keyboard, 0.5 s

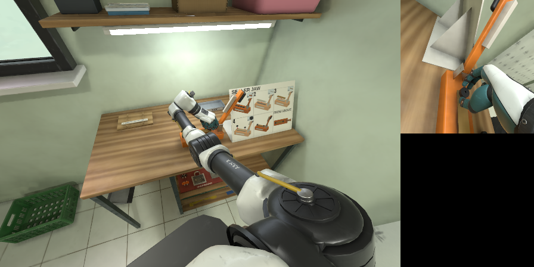R 63 564 578, 15 99 -2, 98 -15 -13, 26, tips 15 26 124, 24 67 125, 7 68 125, -10 40 66, -21 39 59. Base. Head -34 45. Camera 1449, 1 73 68, 100 -2 0

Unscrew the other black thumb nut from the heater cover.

> s1 q16 x21 thumb 2 17 -5 index -1 -8 -3 middle 0 -8 -3 ring 0 0 -3 little 0 0 -3
